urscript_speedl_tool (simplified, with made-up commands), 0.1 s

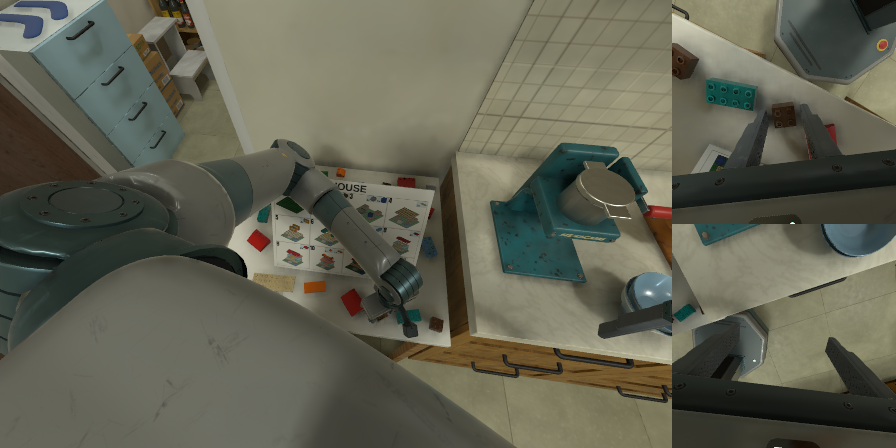R 515 490 51, 0 100 0, 83 0 -56, 128. L 123 779 187, 0 100 0, -90 0 -44, 48. Base. Head 34 58. Camera 801, 0 85 52, 100 0 0

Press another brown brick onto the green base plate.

right: speedl(in_tool([0.000, 0.000, 0.000, 0.00, 0.00, 0.00]), a=5)
right: rq_move(0)
left: speedl(in_tool([0.000, 0.000, 0.000, 0.00, 0.00, 0.00]), a=5)
left: rq_move(160)
set_base([0.000, 0.000, 0.00])
set_head([0.00, 0.00])
